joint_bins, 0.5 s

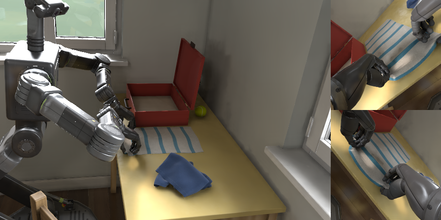R joints 74 43 -101 128 25 -69 79, 386 -85 15, 0 0 -100, 94 35 0, 20, tips 15 30 124, 21 64 125, 4 64 125, -12 62 122, -28 64 110. L joints 71 39 -98 126 24 -80 88, 395 84 14, 1 0 -100, -99 15 -1, 0, tips 16 -43 121, 20 -56 124, 4 -58 124, -13 -56 122, -28 -57 109. Torso joints 246. Base. Camera 225 -1331 818, 22 88 -43, 97 -21 8

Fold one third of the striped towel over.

128 128 128 128 127 128 128 0 129 136 125 128 123 126 128 125 127 128 128 128 128 128 128 128 128 128 129 128 128 128 59 127 138 130 128 122 129 128 124 129 128 124 128 129 123 128 128 128 128 128
